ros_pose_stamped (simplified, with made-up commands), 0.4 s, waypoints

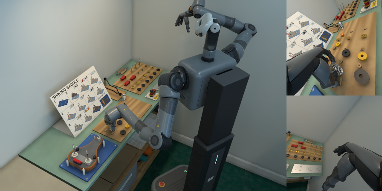R 551 -253 501, 0 0 -100, 100 0 0, 96, tips 17 -13 122, 29 106 123, 6 107 125, -18 107 121. L 361 411 40, -1 0 -100, -97 22 1, 14, tips 17 -25 107, 26 -66 109, 6 -44 72, -13 -40 64. Base. Camera -789 953 1287, 65 -44 -62, -54 -84 3
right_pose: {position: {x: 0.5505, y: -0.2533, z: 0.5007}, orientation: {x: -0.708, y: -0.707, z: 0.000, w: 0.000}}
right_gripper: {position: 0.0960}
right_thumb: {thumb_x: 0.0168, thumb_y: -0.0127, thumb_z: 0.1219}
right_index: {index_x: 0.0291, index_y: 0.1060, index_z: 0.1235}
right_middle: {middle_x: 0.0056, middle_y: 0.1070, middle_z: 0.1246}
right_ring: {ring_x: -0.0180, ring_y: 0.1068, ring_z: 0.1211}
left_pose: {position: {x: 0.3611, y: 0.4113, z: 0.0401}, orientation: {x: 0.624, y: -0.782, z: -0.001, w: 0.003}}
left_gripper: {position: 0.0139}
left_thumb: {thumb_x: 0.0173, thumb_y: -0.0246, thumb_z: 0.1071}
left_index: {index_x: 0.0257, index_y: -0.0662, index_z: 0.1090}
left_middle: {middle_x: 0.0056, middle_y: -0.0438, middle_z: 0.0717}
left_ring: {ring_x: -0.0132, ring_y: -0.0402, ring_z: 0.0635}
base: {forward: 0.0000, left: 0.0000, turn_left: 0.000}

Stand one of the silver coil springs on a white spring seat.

right_pose: {position: {x: 0.5507, y: -0.2537, z: 0.5014}, orientation: {x: -0.708, y: -0.707, z: 0.000, w: 0.000}}
left_pose: {position: {x: 0.3611, y: 0.4113, z: 0.0441}, orientation: {x: 0.627, y: -0.779, z: 0.000, w: 0.004}}
left_gripper: {position: 0.0000}
left_thumb: {thumb_x: 0.0175, thumb_y: -0.0312, thumb_z: 0.1061}
left_index: {index_x: 0.0246, index_y: -0.0580, index_z: 0.1058}
left_middle: {middle_x: 0.0056, middle_y: -0.0438, middle_z: 0.0676}
left_ring: {ring_x: -0.0132, ring_y: -0.0402, ring_z: 0.0595}
base: {forward: 0.0001, left: 0.0000, turn_left: -0.001}
